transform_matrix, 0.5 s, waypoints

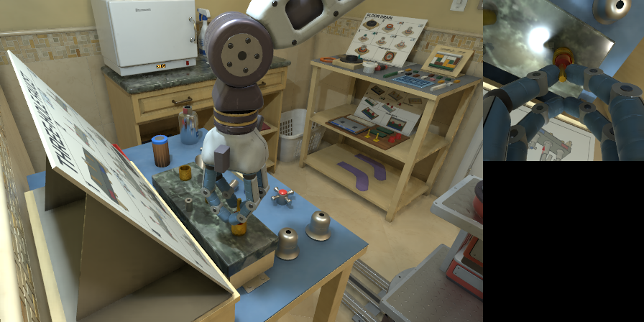R 829 -269 141, -1 0 -100, -50 86 0, 3, tips 18 -10 147, 18 9 147, -18 6 146, -18 -6 146. Base. Camera 1054 41 467, -52 -68 -52, -81 59 3
matrix: -0.865 -0.502 -0.007 0.829 -0.502 0.865 0.001 -0.269 0.005 0.004 -1.000 0.141; gripper: 0.003; thumb: 0.018 -0.010 0.147; index: 0.018 0.009 0.147; middle: -0.018 0.006 0.146; ring: -0.018 -0.006 0.146
base: 0.000 0.000 0.000

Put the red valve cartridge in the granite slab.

matrix: -0.865 -0.502 -0.006 0.829 -0.502 0.865 0.001 -0.269 0.005 0.003 -1.000 0.135; gripper: 0.005; thumb: 0.018 -0.011 0.146; index: 0.018 0.010 0.147; middle: -0.018 0.007 0.146; ring: -0.018 -0.007 0.146
base: 0.000 0.001 0.000
